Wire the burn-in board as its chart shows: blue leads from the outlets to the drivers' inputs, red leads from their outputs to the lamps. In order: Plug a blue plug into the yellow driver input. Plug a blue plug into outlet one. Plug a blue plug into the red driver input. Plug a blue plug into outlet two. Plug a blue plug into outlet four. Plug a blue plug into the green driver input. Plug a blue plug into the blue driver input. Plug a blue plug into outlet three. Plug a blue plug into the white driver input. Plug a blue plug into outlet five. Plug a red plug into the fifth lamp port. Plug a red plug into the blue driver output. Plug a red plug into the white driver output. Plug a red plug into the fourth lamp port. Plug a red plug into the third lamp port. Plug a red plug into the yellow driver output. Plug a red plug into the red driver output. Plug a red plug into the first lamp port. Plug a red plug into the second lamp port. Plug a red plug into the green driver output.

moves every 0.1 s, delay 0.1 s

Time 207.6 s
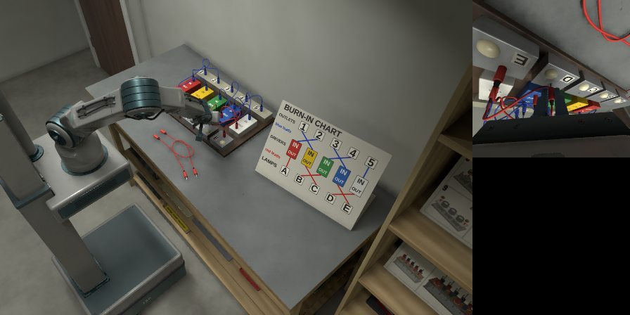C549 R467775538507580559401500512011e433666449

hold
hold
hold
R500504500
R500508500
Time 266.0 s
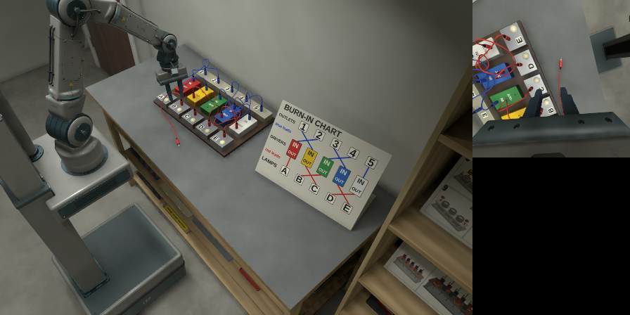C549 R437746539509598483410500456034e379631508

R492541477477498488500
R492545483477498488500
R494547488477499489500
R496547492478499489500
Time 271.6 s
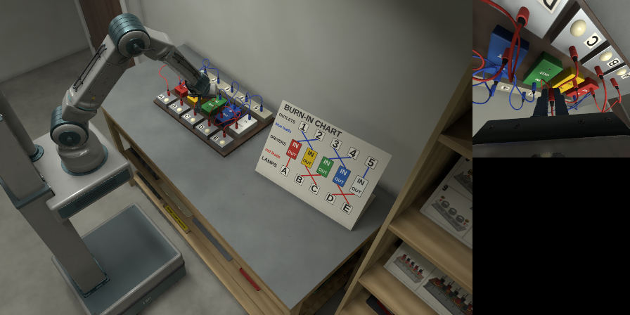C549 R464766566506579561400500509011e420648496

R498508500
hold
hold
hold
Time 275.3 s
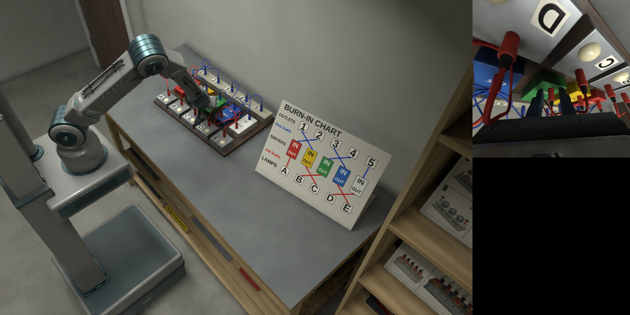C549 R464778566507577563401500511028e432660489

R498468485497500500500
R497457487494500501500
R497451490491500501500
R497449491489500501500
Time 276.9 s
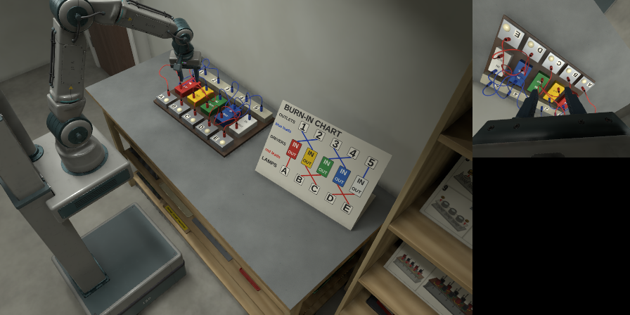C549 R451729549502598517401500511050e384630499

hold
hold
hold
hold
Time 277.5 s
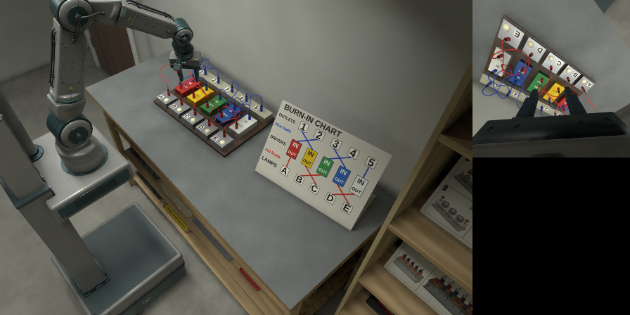C549 R451730549502598517401500511050e384630499

done
